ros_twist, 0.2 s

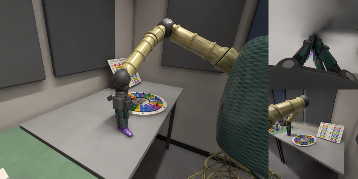R 626 127 25, -7 7 -99, -32 -95 -5, 11. Camera 353 644 417, 36 -87 -33, -92 -40 5

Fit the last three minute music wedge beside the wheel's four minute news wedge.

twist: {linear: {x: 0.002, y: -0.007, z: 0.121}, angular: {x: 0.00, y: 0.00, z: 0.00}}
gripper: {position: 0.000}
